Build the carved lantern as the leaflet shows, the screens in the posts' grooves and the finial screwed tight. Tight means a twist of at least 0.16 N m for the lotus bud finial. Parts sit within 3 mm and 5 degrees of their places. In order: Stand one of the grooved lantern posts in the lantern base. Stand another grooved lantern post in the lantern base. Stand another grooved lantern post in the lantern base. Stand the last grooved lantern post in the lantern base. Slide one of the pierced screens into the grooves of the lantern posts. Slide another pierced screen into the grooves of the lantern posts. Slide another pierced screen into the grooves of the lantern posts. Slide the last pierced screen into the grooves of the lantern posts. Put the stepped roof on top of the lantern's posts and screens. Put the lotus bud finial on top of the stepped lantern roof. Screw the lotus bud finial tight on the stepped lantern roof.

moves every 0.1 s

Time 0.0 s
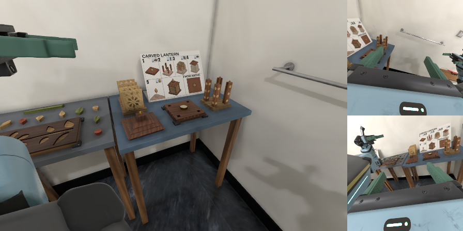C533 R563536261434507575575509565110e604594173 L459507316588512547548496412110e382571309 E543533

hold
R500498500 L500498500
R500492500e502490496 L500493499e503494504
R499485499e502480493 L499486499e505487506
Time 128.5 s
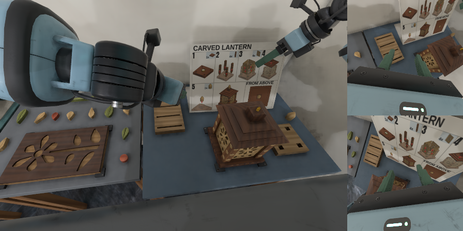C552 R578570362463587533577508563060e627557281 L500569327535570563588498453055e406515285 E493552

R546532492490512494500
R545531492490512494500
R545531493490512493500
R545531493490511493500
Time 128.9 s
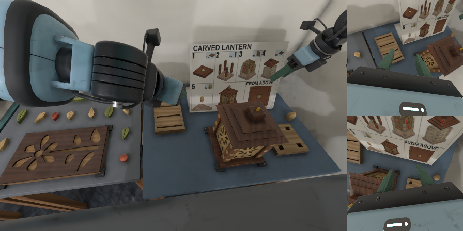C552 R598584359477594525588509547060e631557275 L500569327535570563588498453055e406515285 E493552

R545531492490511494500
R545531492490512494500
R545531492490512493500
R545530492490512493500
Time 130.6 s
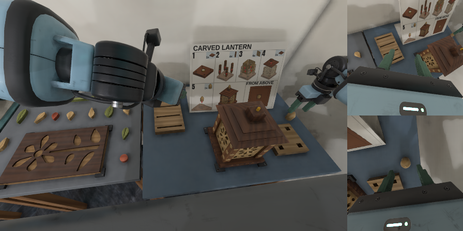C552 R636622353500600500599500513060e629564276 L500569327535570563588498453055e406515285 E493552

R500502500
R500506501
R500511501
R500515501
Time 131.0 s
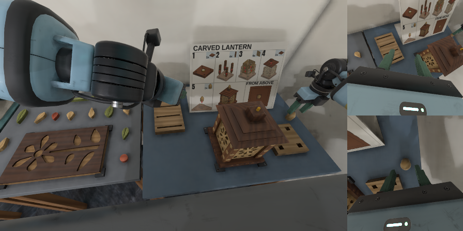C552 R636625353500600500599500513051e629565276 L500569327535570563588498453055e406515285 E493552

R501518500501501500500
R501519500
R501518501
R500516501
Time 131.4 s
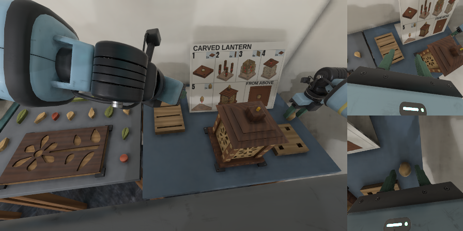C552 R636633353500600501599500512051e627567277 L500569327535570563588498453055e406515285 E493552

R500512501500500499500
R500508500
R500504500
hold
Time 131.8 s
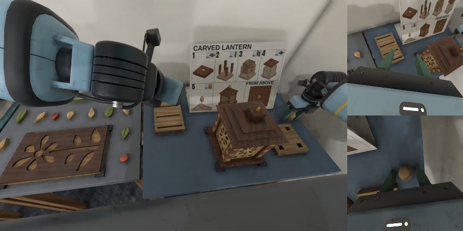C552 R636636353500600501599499512051e626569277 L500569327535570563588498453055e406515285 E493552

hold
R500500500500500500460
R500500500500500500460
R500500500500500500460
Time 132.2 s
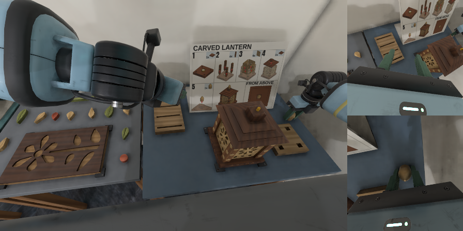C552 R636636353500600501599499512030e626569277 L500569327535570563588498453055e406515285 E493552

hold
R500499500
R500496500
R500493500
R500487500
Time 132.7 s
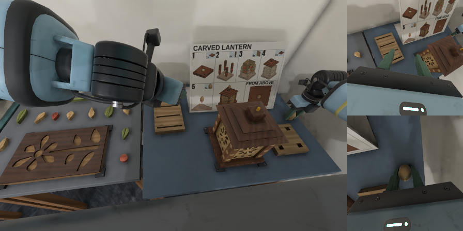C552 R636635353501600500599499512030e627568277 L500569327535570563588498453055e406515285 E493552

R498482500500499500500
R494478497500496500500
R488475495500493501500
R481474491500489501500
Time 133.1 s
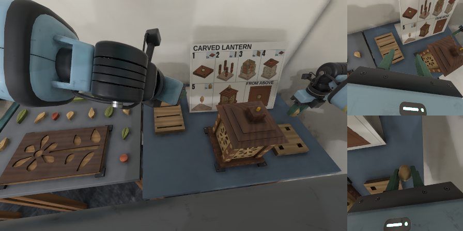C552 R634625352500600501598499517030e630565274 L500569327535570563588498453055e406515285 E493552

R474474488499485500500
R470475486499483500500
R468475486499482500500
R467476485500481500500
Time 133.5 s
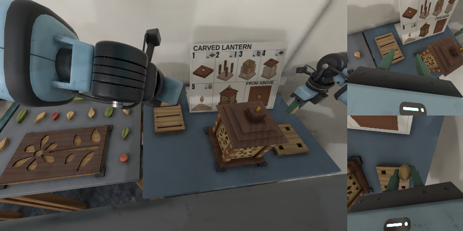C552 R622614346501600501591499540030e634561270 L500569327535570563588498453055e406515285 E493552

R466475485500481501500
R467475485499481501500
R467475485499481500500
R466475485499481500500
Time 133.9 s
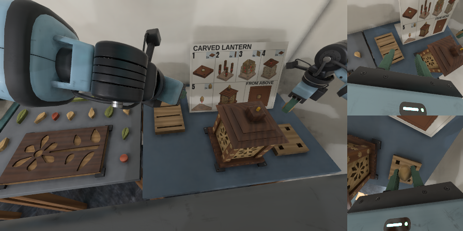C552 R607604340501600501576499565030e636558268 L500569327535570563588498453055e406515285 E493552

R466475485500481501500
R467475486500481501500
R467475486499481500500
R467476485499481500500
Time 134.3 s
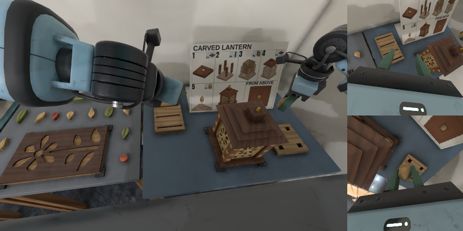C552 R593593333501600501555499584030e635557270 L500569327535570563588498453055e406515285 E493552

R466475485500481501500e495489511
R467474486500482501500e496480512
R467475485499482500500e495477513
R466476485499481500500e493477514
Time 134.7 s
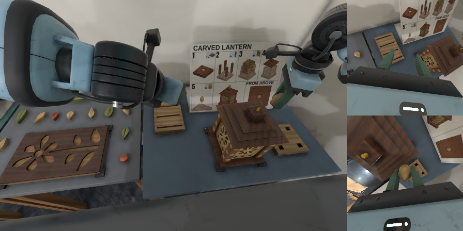C552 R579582326501600501530499596030e632550276 L500569327534570563588498453055e406515285 E493552

R467475486500481501500e492477514
R469477486500482501500e489480515
R471479486499483500500e487483516
R476486489500487500500e491485511
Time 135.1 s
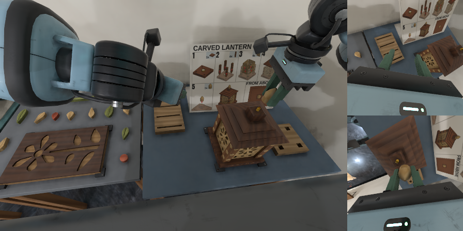C552 R565572320501600501503499600030e628541282 L500569327535570563588498453055e406515285 E493552

R482496492500491500500e494488507
R490504496500494501500e498495502
R496508499
R500509500
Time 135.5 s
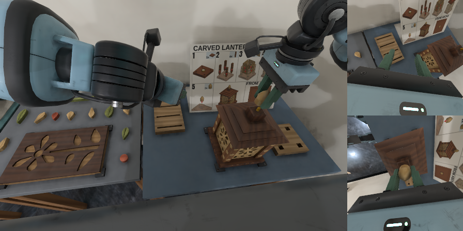C552 R560573318500600501493499600030e627539284 L500569327535570563588498453055e406515285 E493552

R500507500500500500500
hold
R500501500
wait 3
R501501499
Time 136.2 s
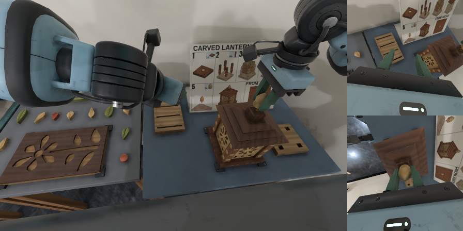C552 R560574318500600501493499600030e627540283 L500569327535570563588498453055e406515285 E493552

R502502498
R503502497
R503503498499500500500
R501504499
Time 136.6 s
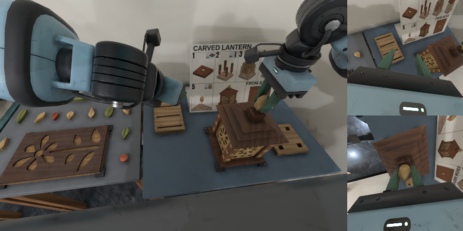C552 R561575317500600500493500600030e628540282 L500569327535570563588498453055e406515285 E493552

R500505500
R500505500
R501506500
R501506500
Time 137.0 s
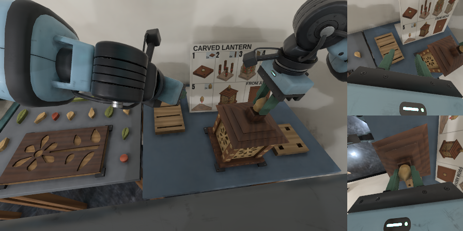C552 R561578317500600500493500600030e628541282 L500569327535570563588498453055e406515285 E493552

R500505500
R500500500
hold
hold
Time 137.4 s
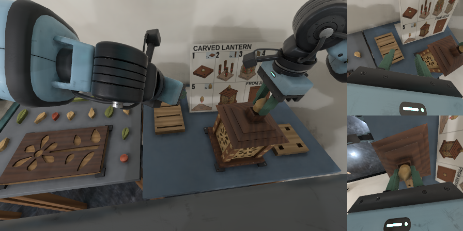C552 R561578317500600500493500600030e628541282 L500569327535570563588498453055e406515285 E493552

hold
hold
hold
R500500500500524499500
R500500499500547499500
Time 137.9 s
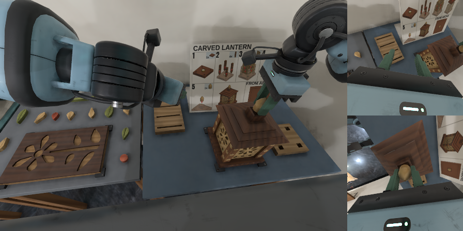C552 R561578317500600500517500599030e628541282 L500569327535570563588498453055e406515285 E493552

R500500500500555499500
R500500500500555499500
R500500500500556499500e500496500
R500500500500556499500
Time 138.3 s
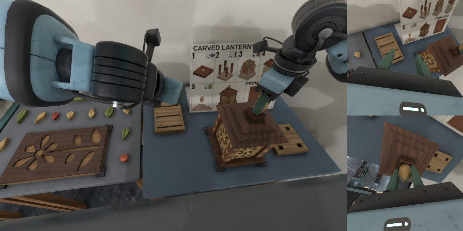C552 R561578317500600500584500555030e628541282 L500569327535570563588498453055e406515285 E493552

R501500501501556499500
R501500501501556499500
R501500500501556499500e502496498
R501500500500556499500
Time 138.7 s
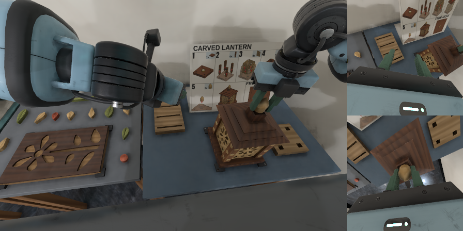C552 R561578317500600500597500475030e629540282 L500569327535570563588498453055e406515285 E493552

R501500501500556499500
R500500501500555499500
R500500500500556498500
R500500500500556498500e498496502
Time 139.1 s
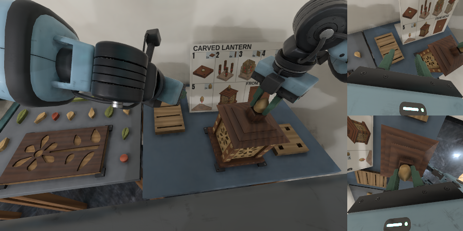C552 R561578317500600501546501411030e628539281 L500569327535570563588498453055e406515285 E493552

R501500500499556499500
R501500500499552500500
R501500499499533500500
R500500499499512500500
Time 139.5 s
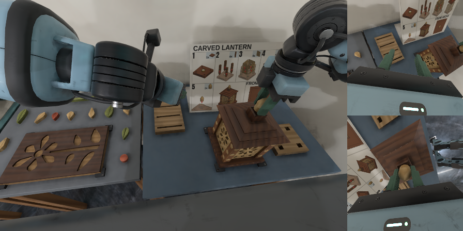C552 R561578317500600501488501401030e629539281 L500569327535570563588498453055e406515285 E493552

hold
hold
R500501499499500499515
R500501499499496499512
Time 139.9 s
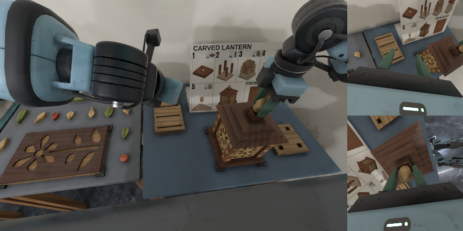C552 R561578317501600500488500401043e628539282 L500569327535570563588498453055e406515285 E493552

R500500500499477500500
R500500500499457500500e500498500
R500500500499447500500
R500500500499445501500
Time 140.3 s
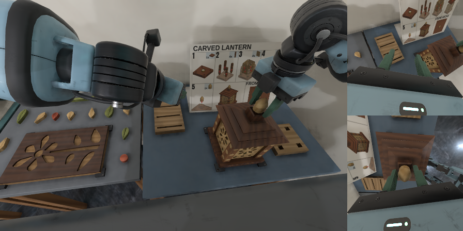C552 R561578317501600500549499413042e628538282 L500569327535570563588498453055e406515285 E493552

R500500500499445501500
R500500500500445501500
R500500500500445501500
R500500500500445500500e500499500
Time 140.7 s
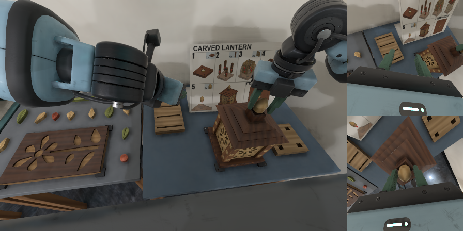C552 R561578317501600500597499477042e628540282 L500569327535570563588498453055e406515285 E493552

R500500500499445500500
R500500500499445501500
R500501500499445501500
R500500500500444501500
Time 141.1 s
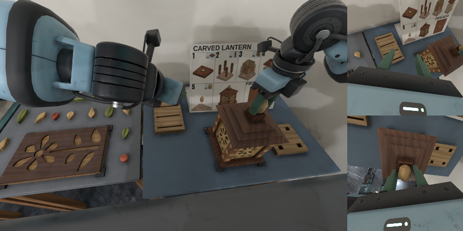C552 R561578317501600499583499555042e628541282 L500569327535570563588498453055e406515285 E493552

R500499500500445501500e500499500
R500500500499445501500
R500500500499445501500
R500500500500444501500
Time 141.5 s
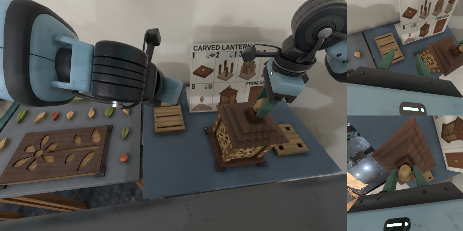C552 R561578316501600499516500599042e628541282 L500569327535570563588498453055e406515285 E493552

R500500500500445501500e501500499
R500500500499445500500
R500500500499445500500
R500501500499445501500
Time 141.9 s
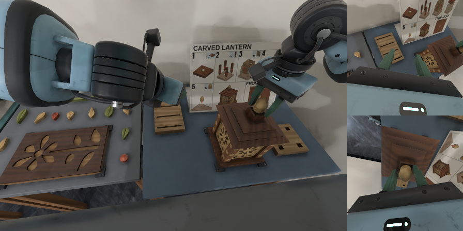C552 R561578317501600499438501579042e628542283 L500569327535570563588498453055e406515285 E493552

R500500500500445501500
R500500500500445501500e501499499
R500500500499444501500
R500500500499445501500
